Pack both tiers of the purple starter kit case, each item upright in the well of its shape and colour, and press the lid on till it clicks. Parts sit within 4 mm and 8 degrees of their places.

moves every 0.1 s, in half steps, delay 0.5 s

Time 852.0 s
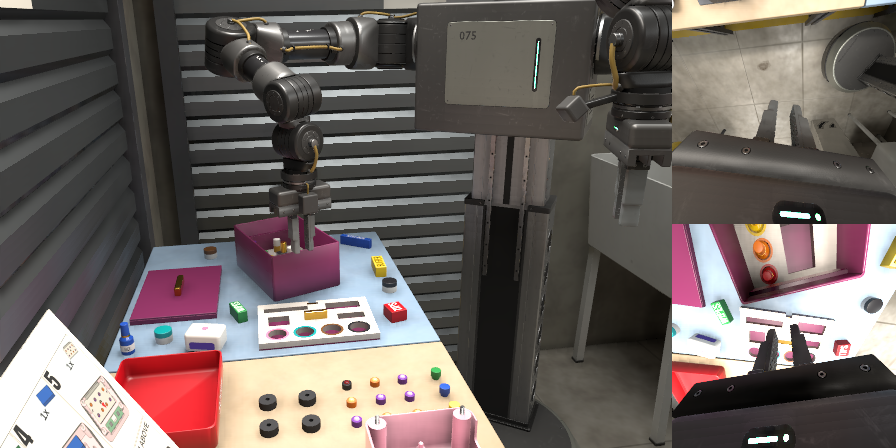C519 R480608521500600500588500548019e446512563 L586562424501600501521499598019e638476455

R502500499 B514499469
B510499477
R504498499 L506498500 B506499484
R504498499 L507500499
B500499493
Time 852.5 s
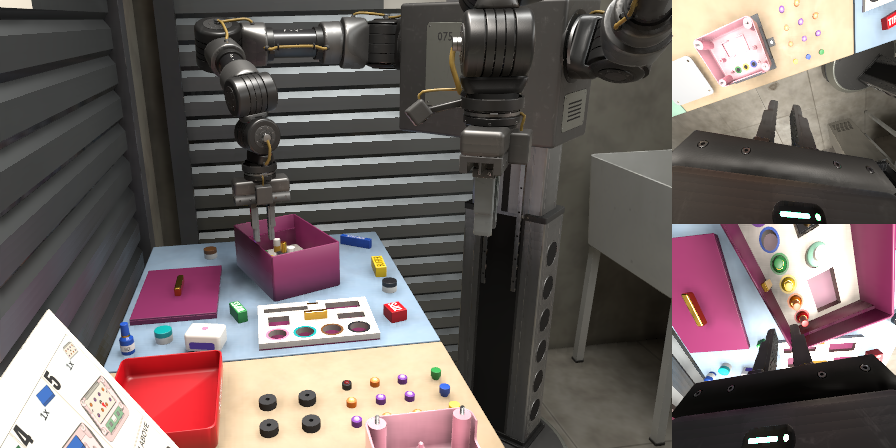C519 R460608537500600500596500528019e437512586 L543562420501600501541499591019e600476438

B500499486
B500499475
L494500503 B500499467
R496502504 B500499459
L496498504 B500499451
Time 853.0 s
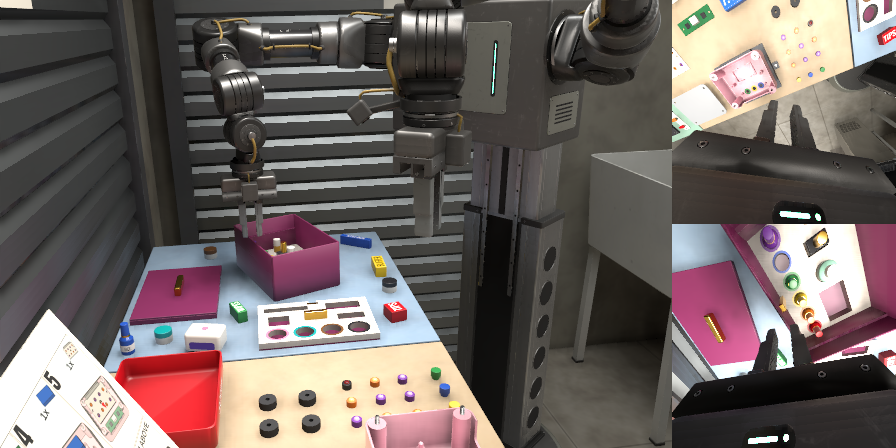C519 R455608542500600500598500520019e434513593 L529562420501600500548499588019e587476434

B500499444
R502498501 B500499437
B499499431
B499499426
R501500503 B500499423
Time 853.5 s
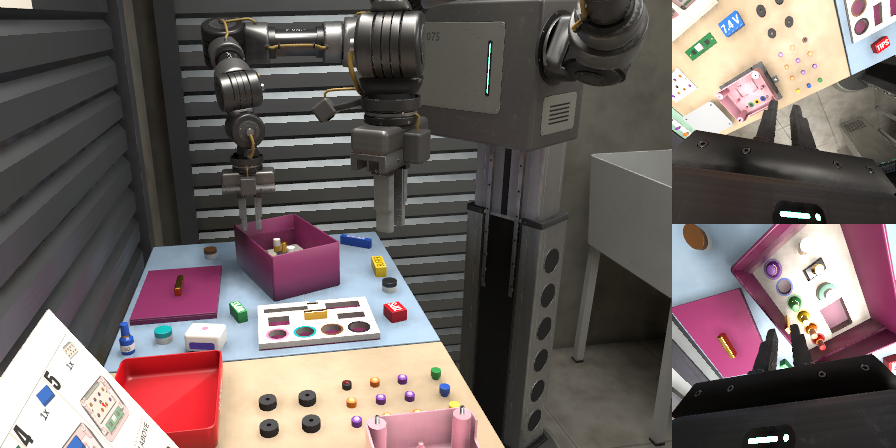C519 R452608555500600500599500511019e437513607 L515562425501600500556499583019e574476434

L501498503 B500499418
R501500503 B499499418
B499499416
B499499416
B499499418
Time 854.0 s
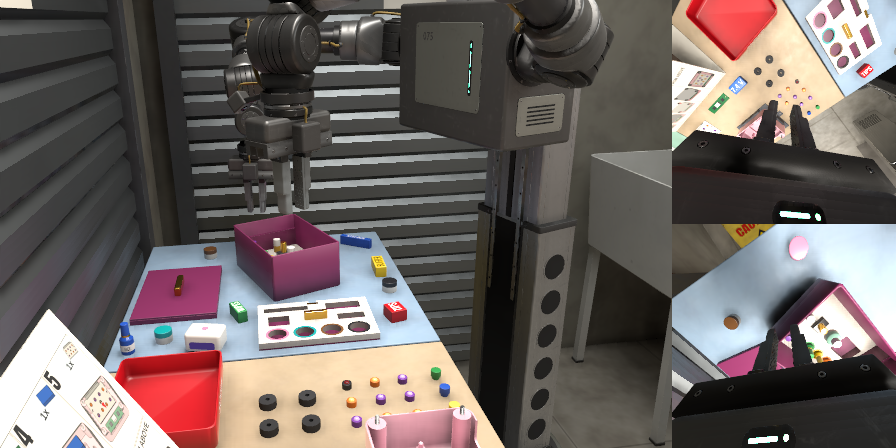C519 R452608586500600500599500488019e449512641 L482562446501600500574499568019e542476441

B499499420
B499499424
B499499428
B499499434
R500498498 B499499439
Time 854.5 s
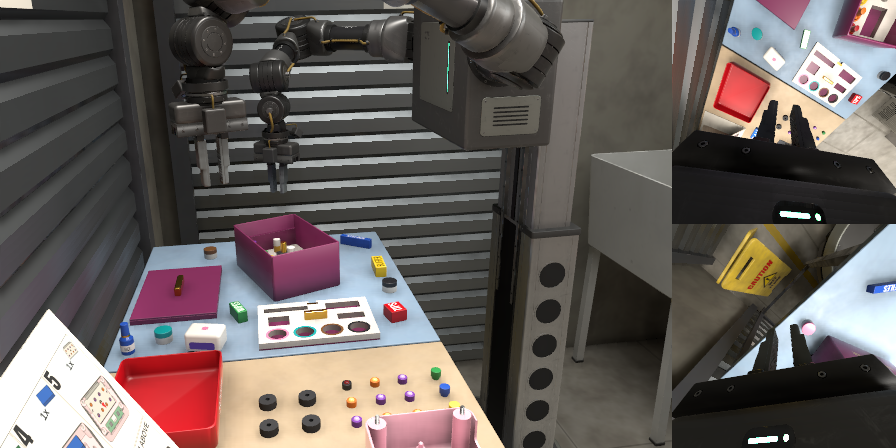C519 R461608623500600500592500461019e476512680 L452562480501600500589499545019e504476460

B499498446
B499498455
R500500498 L499500496 B499498463
B499498472
L501500496 B500498480
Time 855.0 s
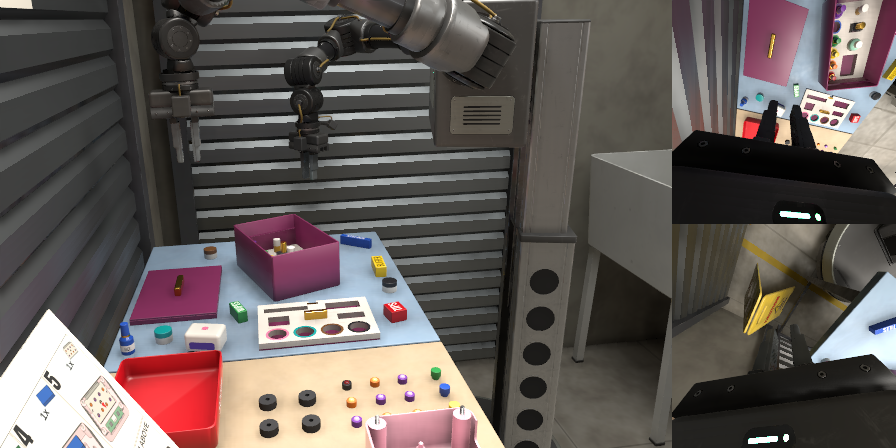C519 R482608658500600500576500435019e509513705 L430562525501600500599499516019e476476487

R500498498 B500498490
R497500497 L499500496
L499500496
hold
hold
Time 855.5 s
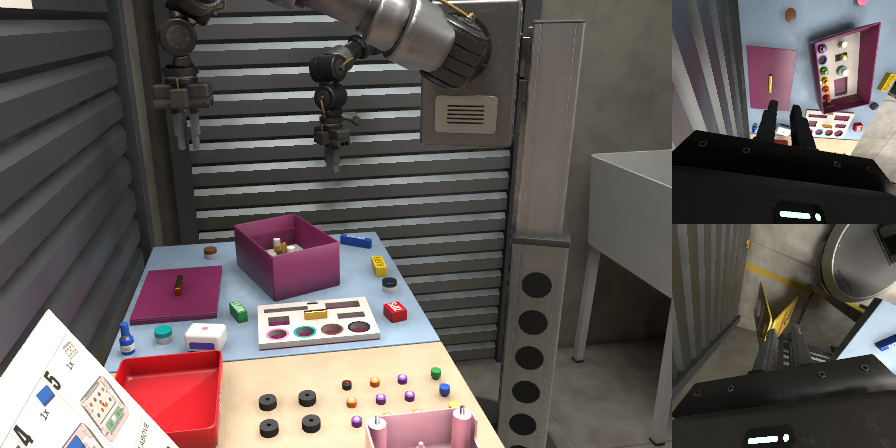C519 R497608674500600500565500424019e531513716 L424562550501600500600499500019e464476506

hold
R501500502
hold
hold
L501502498500498500540 B500500500
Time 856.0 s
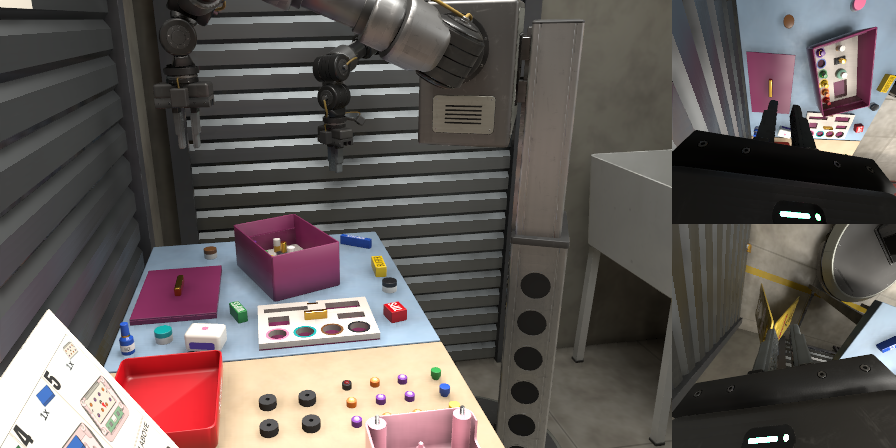C519 R498608675500600500563500423019e533513716 L424562552501600500600499498019e463476507

L503508489500494500500
L506518476500486500500
L512534451500472500500
L517550429500458500500
L519560414500450500500
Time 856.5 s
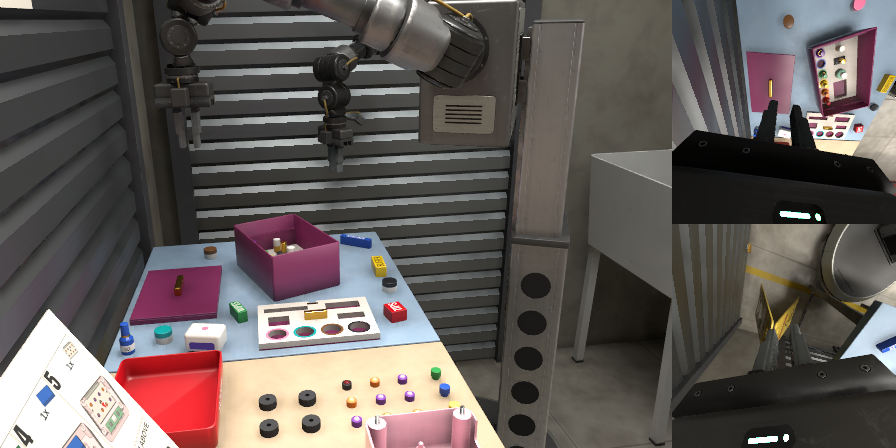C519 R498608675500600500563500423019e533513716 L424562552501600500600499498019e463476507

L522564409500448500500
L524564409500448500500
L524564409500446500500
L522564411500446500500
L522566410498446501500
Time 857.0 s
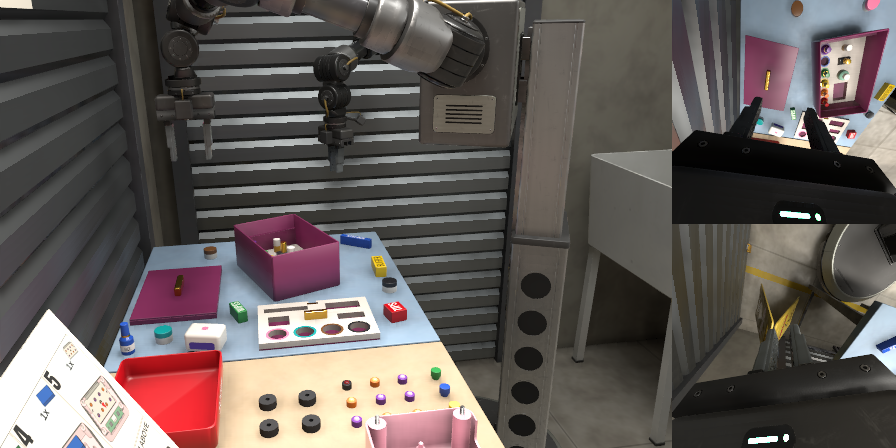C519 R498608675500600500563500423019e534513716 L426568544501600500599500517059e463481498

L522566410498446501500e529540430
L521566408501446502500e534540431
L524566409501446502500e537550430
L524564409500446500500e540558434
L522566411500448500500
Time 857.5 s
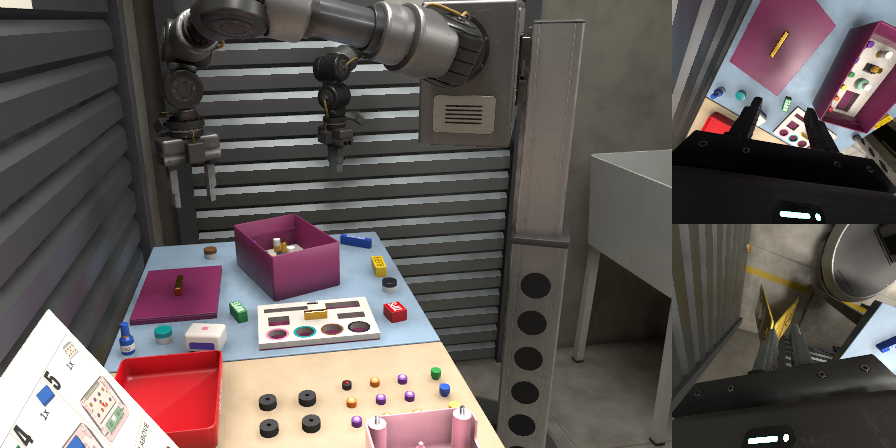C519 R498608675500600500563500423019e533513716 L431585520501600500580499560059e466493476

L519570416500450500500
L517566431500458500500
Re498500501 L512562445498468501500e522542474
L508546467498482501500
L504532484500492500500
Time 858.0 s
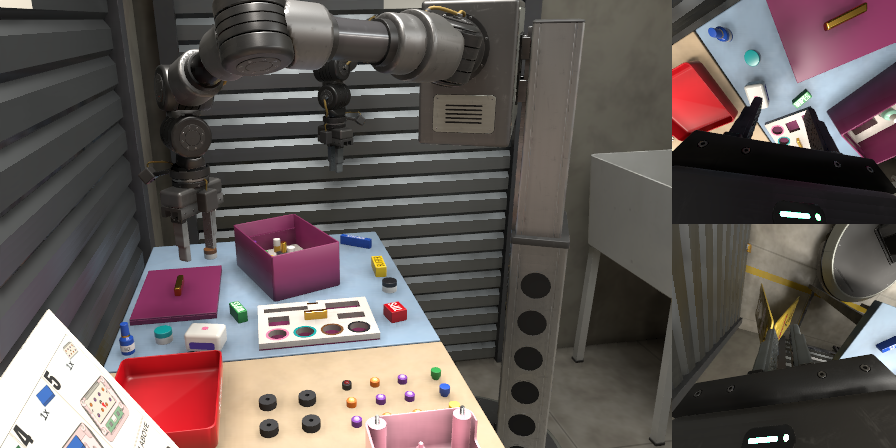C519 R498608675500600500563500423019e533513716 L437602497500600500543500590059e475505458

L501514496501498502500
L500504500
hold
L501500502500500500500
hold
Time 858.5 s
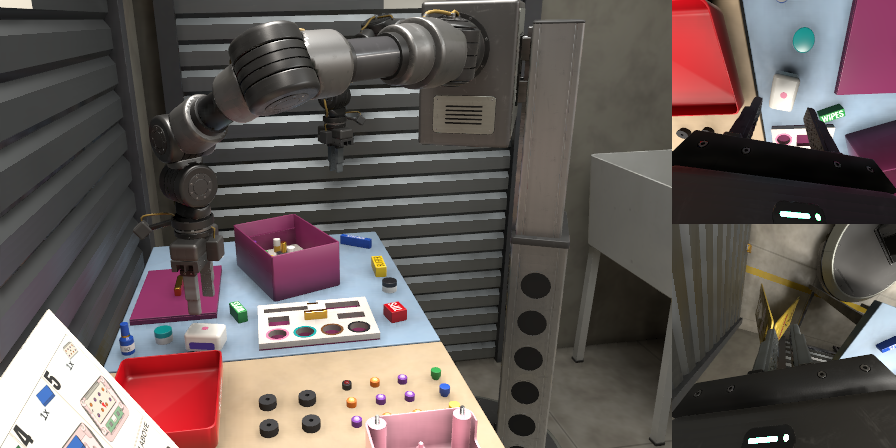C519 R498607675500600500563500423019e534513717 L441618481500600500511500599059e481516450

hold
hold
L500508500
L501518502
L499534504
L497544505
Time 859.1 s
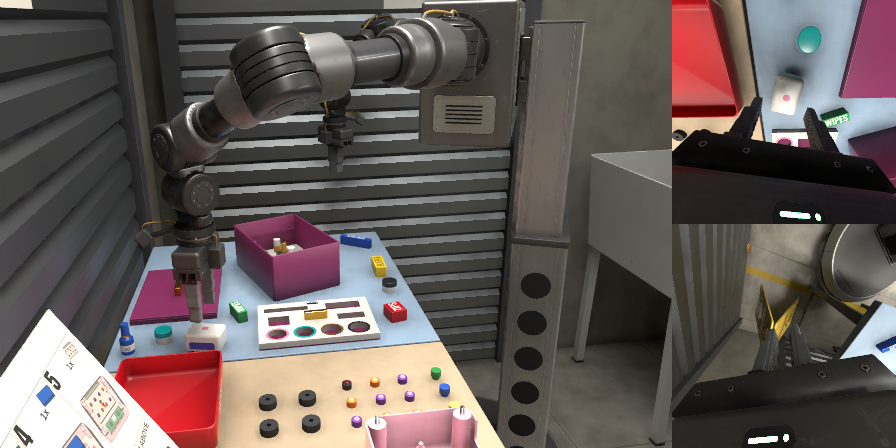C519 R498608675500600500563500423019e534513717 L441620480500600500510500599059e482517450

L499544502
L499536502
L500524500
L502514499500500500492
L500508500
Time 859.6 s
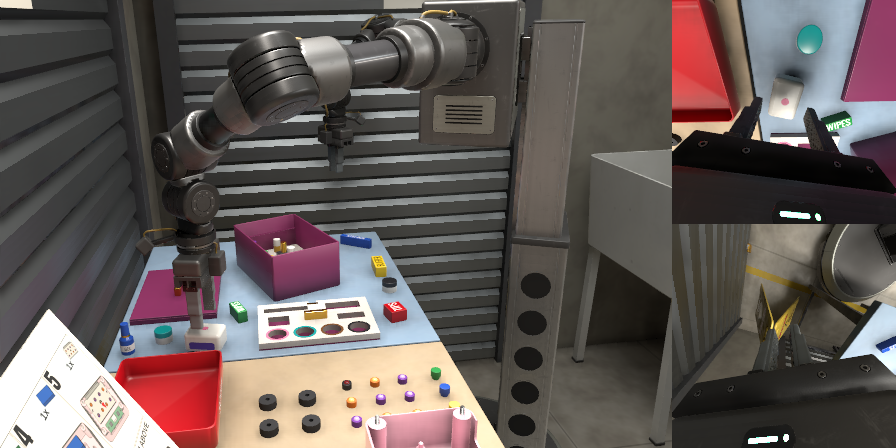C519 R498607675500600500563500423019e534513717 L440625481500600500510500599059e481519451

hold
L500502500500500500492
L500500500500500500492
L500500500500500500492
hold
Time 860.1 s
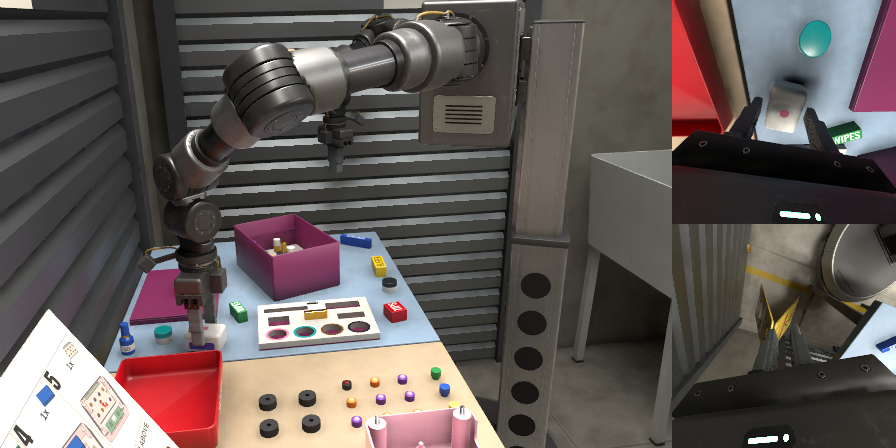C519 R498608675500600500563500423019e534513717 L440632481500600500510500599059e479523453

hold
L502486501500500500492
L503470503
L507442511500504500500
L511420520500508500500
L524414537499516498500
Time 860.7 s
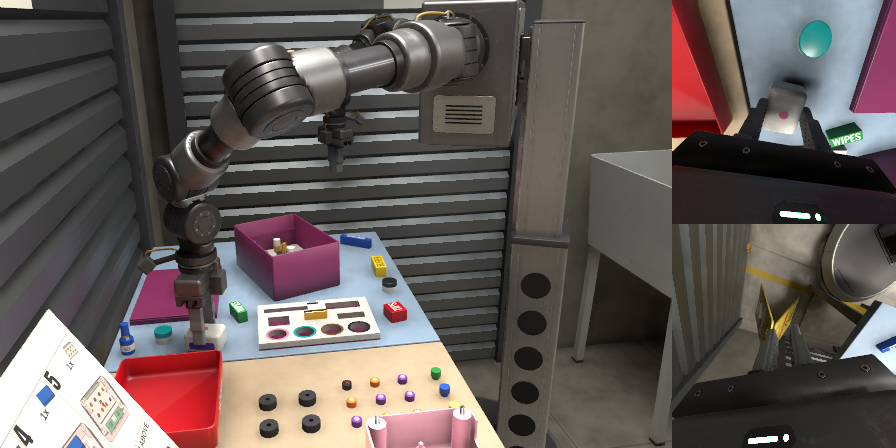C519 R498608675500600500563500423019e534513717 L440632481500600500510500599045e478523454

L536420557499524496500e498458501
L544436573499530496500
L551452584501536496500
L557468590501538496500
L557474592500538494500
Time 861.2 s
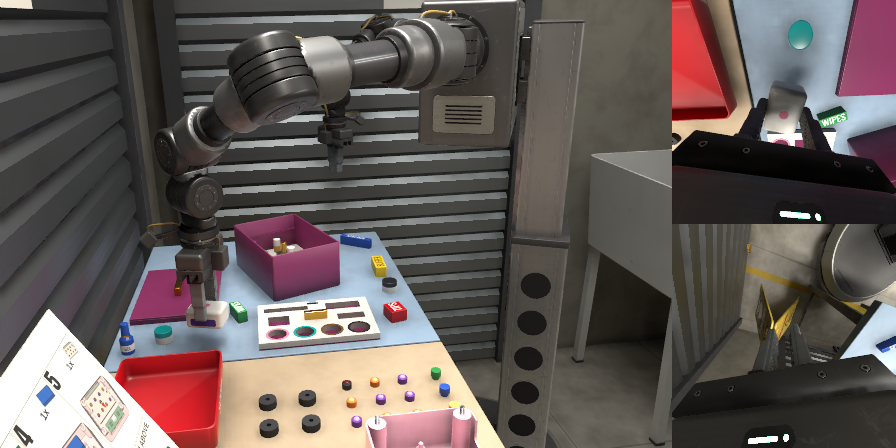C519 R498608675500600500563500423019e534513717 L442620484500600500514500599045e481518451

L560478594500540494500e456482553
L558480594503540495500e456482561
L558480594503540495500
L557478592503538495500
L557478592503538495500
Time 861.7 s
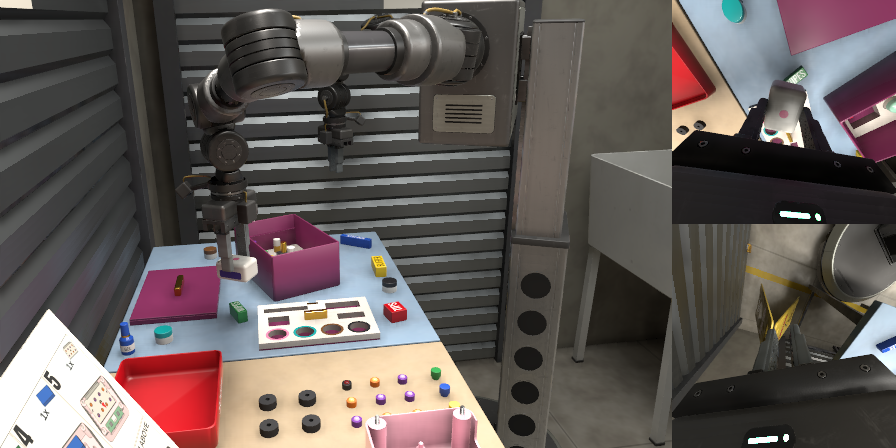C519 R498608675500600500563500423019e533513716 L453607501502600500539500592045e478511454

L559482592503538495500
L556500589503538495500e459500598
L549524578503534495500e465514596
L532560552501522498500
L517586526501510498500
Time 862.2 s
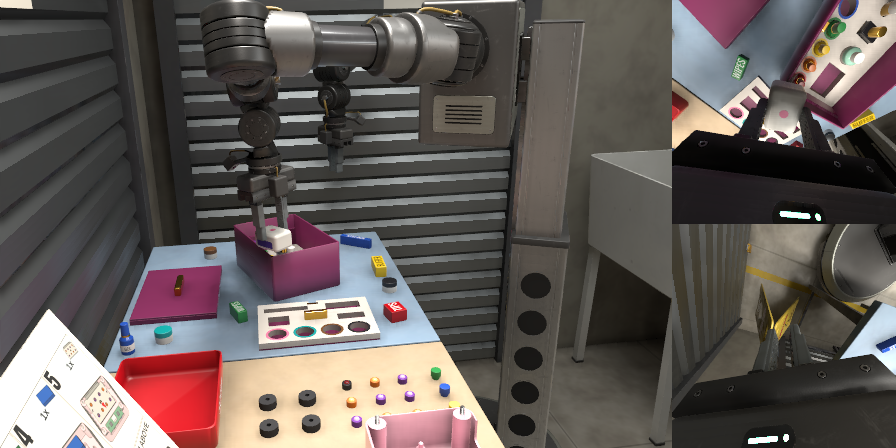C519 R498608675500600500563500423019e534513717 L469601527506600499570497571045e467507470

L506594507
L500580500
L499556498501500502500
L500534500
L500514500
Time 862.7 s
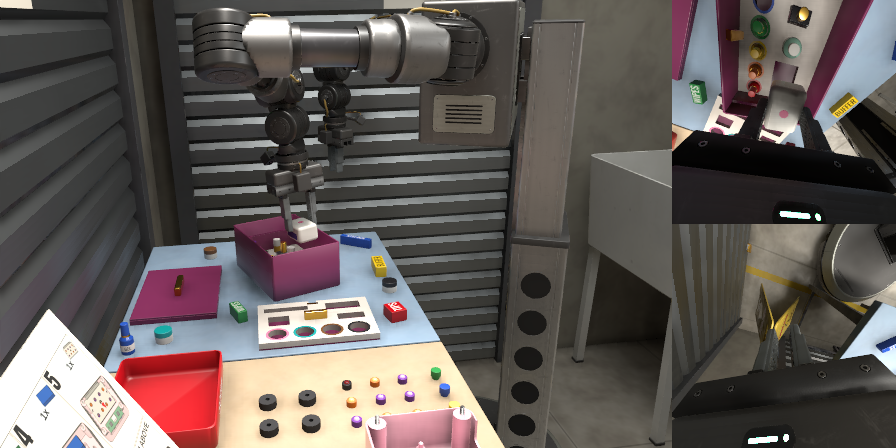C519 R498608675500600500563500423019e534513717 L481607545509600498587493550045e457510494

L500504500
hold
hold
hold
hold
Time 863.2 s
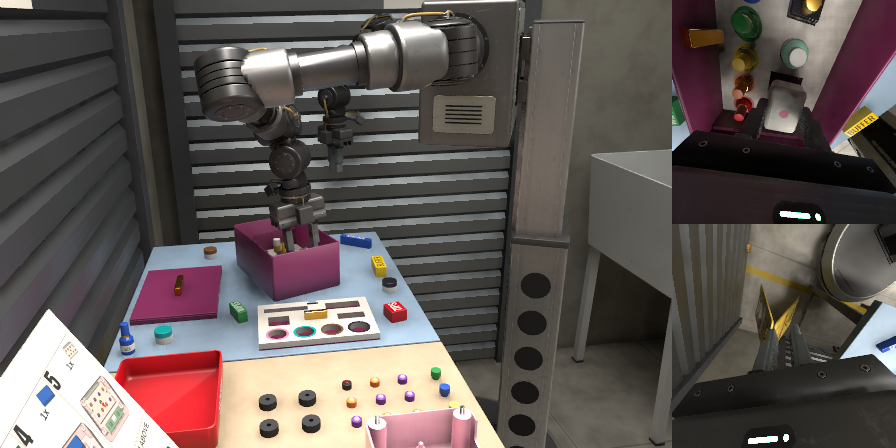C519 R498608675500600500563500423019e534513717 L481623546509600499587493549045e457525496

L498500501
L497500503
L497504503
L498508501
L500510500
L498506501
L494502502
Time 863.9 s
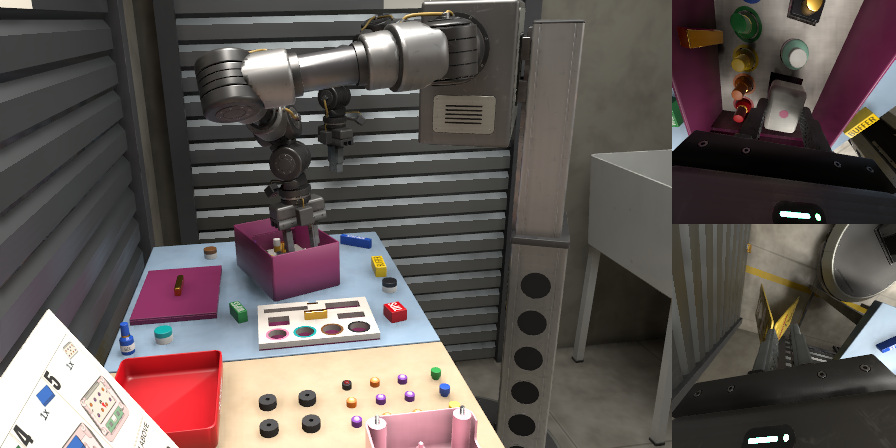C519 R498608675500600500563500423019e534513717 L481623546509600499587493549045e457525496

L492500502501502502500
L494502502501500504500
L500504500500500508500
L502508499501500512500
L504510499502500514500
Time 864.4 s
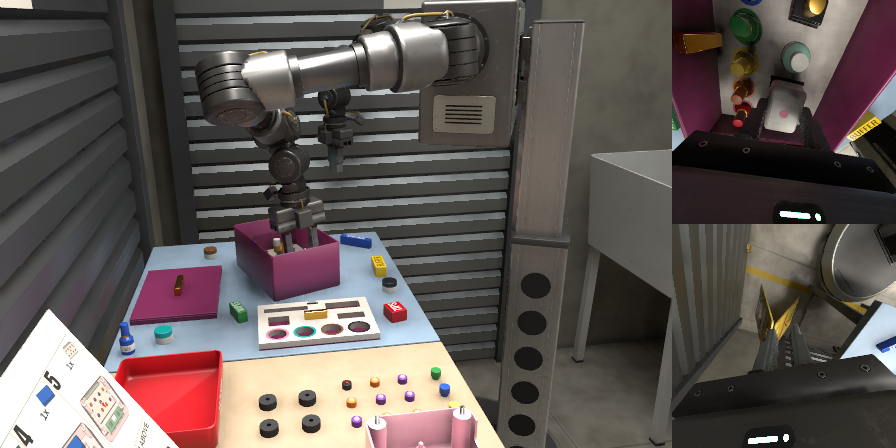C519 R498608675500600500563500423019e534513717 L480625546509600499587493549045e457527497

L504508499
hold
hold
hold
L500506500
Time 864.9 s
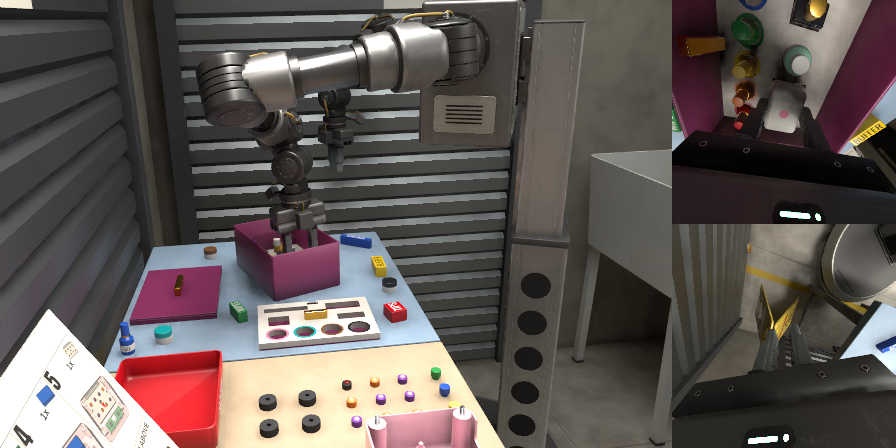C519 R498607675500600500563500423019e534513717 L480626546504600499587497549045e457528498

L500512500
L500516500
L500516500501500502500
L502510499
L502504499500500500510
L500500500500500500505
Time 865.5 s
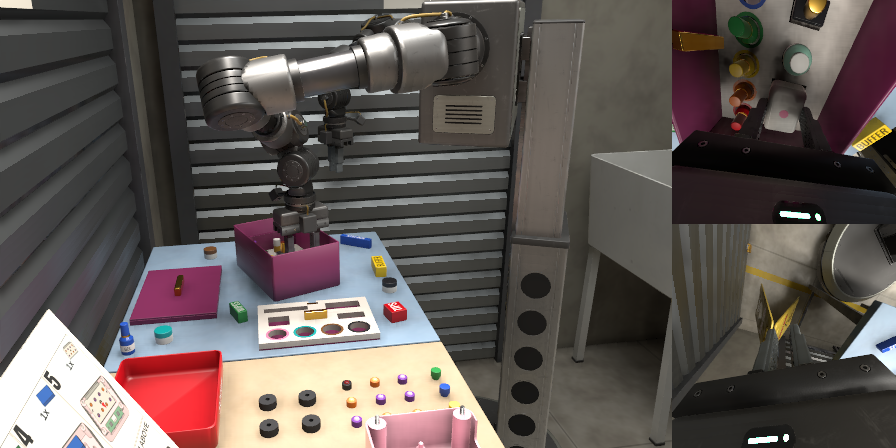C519 R498608675500600500563500423019e534513717 L480627546500600500587500549045e457529498

L500500500
hold
hold
hold
L500486500e497484505
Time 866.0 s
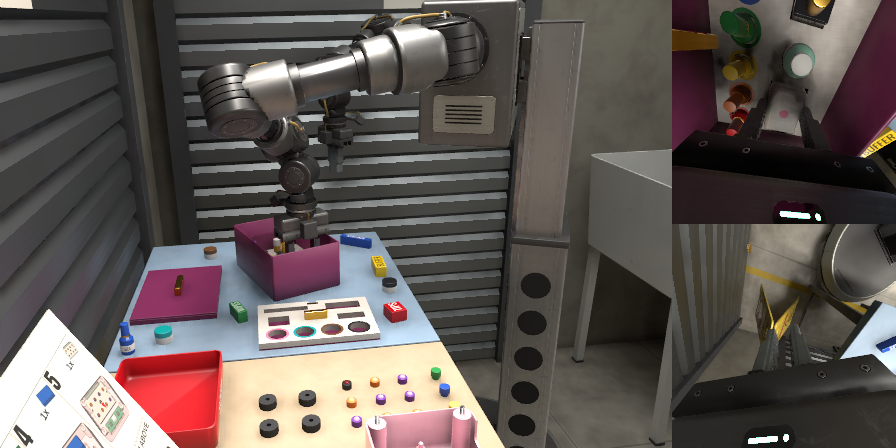C519 R498608675500600500563500423019e534513717 L480630546500600500587501549045e458532498

L500468500
L498438499500496500500
L492416494500488500500
L478406479500468500500
L466414465500448500492
L457442455499432498500e519446437
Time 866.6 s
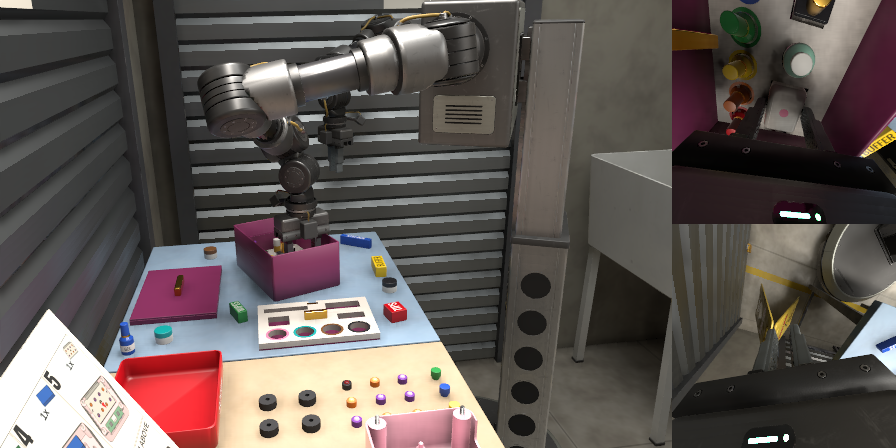C519 R498608675500600500563500423019e534513717 L480630546500600500587500549050e457531498

L450472451499426498500e522468434
L447496450500422500500e523490438
L447504450500420500492e523498446
L449508449498420501500e521504453
L447510450498420501493e521510453
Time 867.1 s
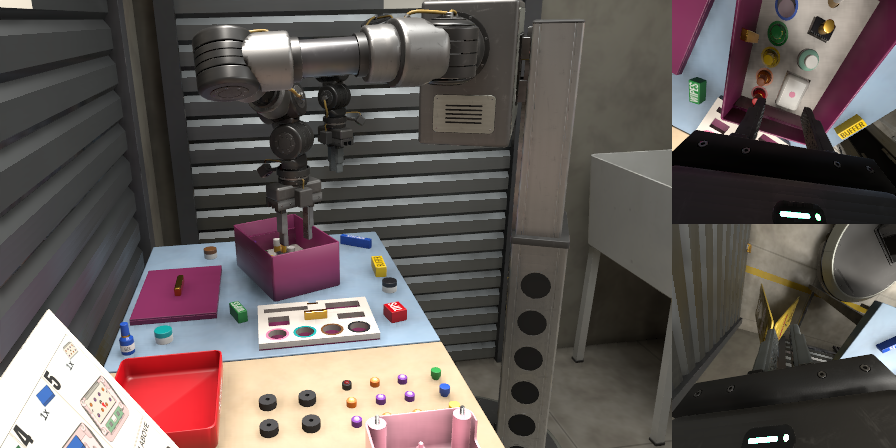C519 R498608675500600500563500423019e534513717 L476610543499600500575501566050e458515491

L448508452501422502500e522506457
L447508450501420502500
L447508450501420502500
L449508449500420500500
L447508450500422500500
